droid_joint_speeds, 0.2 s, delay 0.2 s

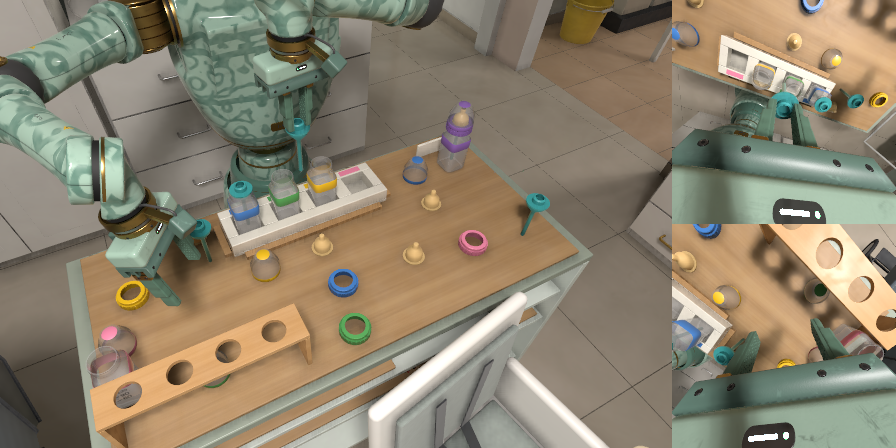R joints 111 52 -95 77 -109 100 -60, 603 -336 165, 12 19 -97, 81 -59 -1, 72. L joints 113 -5 -73 74 149 -138 -39, 462 -78 264, 0 0 -100, 14 -99 0, 22. Torso joints 252. Base. Camera 1050 -308 725, -58 30 -76, 46 89 0

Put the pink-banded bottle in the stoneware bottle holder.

[-0.03, -0.23, -0.04, -0.90, -0.20, 0.03, 0.73, 0.35, -0.46, 0.02, -0.04, 0.28, -0.51, 0.19, -0.07, 0.84, 0.000, 0.000, 0.000, 0.00]
